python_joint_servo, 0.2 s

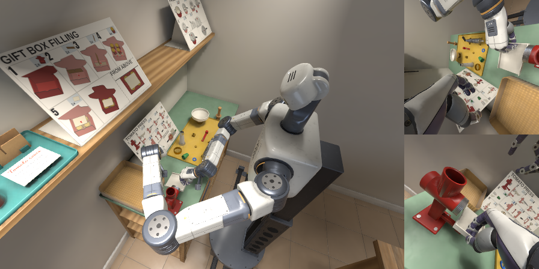R joints 44 11 -92 100 4 -87 88, 427 68 910, 5 -1 -100, 100 8 5, 0, tips 15 40 124, 23 53 125, 7 52 125, -10 43 56, -22 42 51. L joints 77 43 -88 97 86 -47 -71, 599 100 1089, 59 0 -81, 30 93 23, 44, tips 15 -17 124, 23 -76 126, 6 -77 125, -10 -40 66, -21 -39 59. Torso joints 868. Base. Camera 198 572 1891, 21 -67 -72, -93 -36 6
right.servo_j([0.769, 0.198, -1.603, 1.749, 0.070, -1.511, 1.533])
right.gripper.move(0.000)
right.move_thumb(0.015, 0.040, 0.124)
right.move_index(0.023, 0.053, 0.125)
right.move_middle(0.007, 0.052, 0.125)
right.move_ring(-0.010, 0.043, 0.056)
right.move_little(-0.022, 0.042, 0.051)
left.servo_j([1.350, 0.742, -1.534, 1.696, 1.508, -0.813, -1.239])
left.gripper.move(0.044)
left.move_thumb(0.015, -0.017, 0.124)
left.move_index(0.023, -0.076, 0.126)
left.move_middle(0.006, -0.077, 0.125)
left.move_ring(-0.010, -0.040, 0.066)
left.move_little(-0.021, -0.039, 0.059)
torso.move(0.868)
base.move(0.000, 0.000, 0.000)

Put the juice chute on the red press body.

right.servo_j([0.763, 0.201, -1.606, 1.741, 0.063, -1.500, 1.536])
right.move_thumb(0.015, 0.058, 0.117)
right.move_index(0.022, 0.045, 0.122)
right.move_middle(0.006, 0.044, 0.121)
right.move_ring(-0.011, 0.043, 0.055)
right.move_little(-0.021, 0.042, 0.051)
left.gripper.move(0.045)
left.move_index(0.023, -0.077, 0.125)
left.move_middle(0.006, -0.078, 0.125)
